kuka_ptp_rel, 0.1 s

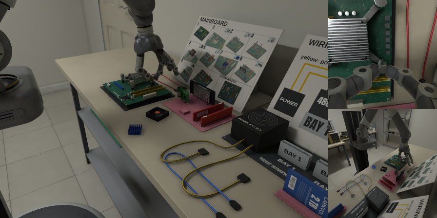R joints -21 31 -9 107 -7 41 3, 600 124 59, 12 -1 -99, 99 -5 12, 6, tips 0 -16 175, 30 98 176, 0 13 177, -30 95 176. Torso joints 700. Camera 144 -760 434, 44 76 -47, 86 -51 -2

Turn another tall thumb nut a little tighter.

PTP_REL {A1 0.39, A2 -0.06, A3 -0.20, A4 0.31, A5 -0.05, A6 -0.07, A7 -0.13}
GRIP(0.0)
